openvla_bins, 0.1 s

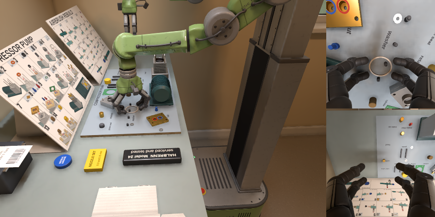R -157 -377 1062, 0 83 55, 7 55 -83, 69, tips 19 -43 146, 18 42 145, -18 42 145, -18 -43 145. L -124 6 848, 0 84 55, -92 21 -33, 48, tips 18 32 131, 18 -32 130, -18 -32 130, -18 32 130. Base. Camera 1278, 0 -84 -55

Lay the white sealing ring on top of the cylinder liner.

128 128 128 128 128 128 140 128 128 128 128 128 128 128 128 128 128 128 128 128 128 128 128 128 128 86 128 124 128 128 132 128 128 132 128 128 124 128 128 128 128
